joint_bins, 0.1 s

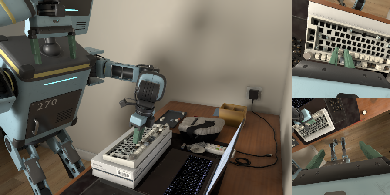R joints 157 32 -78 95 -53 115 -105, 400 -149 1216, 1 0 -100, 0 -100 0, 110. L joints 114 18 -83 78 -83 99 -109, 528 71 877, -25 -5 -97, -18 98 0, 18. Torso joints 360. Base. Camera 1073 -561 1319, -59 75 -31, 79 61 -2

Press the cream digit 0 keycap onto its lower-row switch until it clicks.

128 128 128 128 128 128 128 255 128 128 128 128 128 128 128 42 128 128 128 128
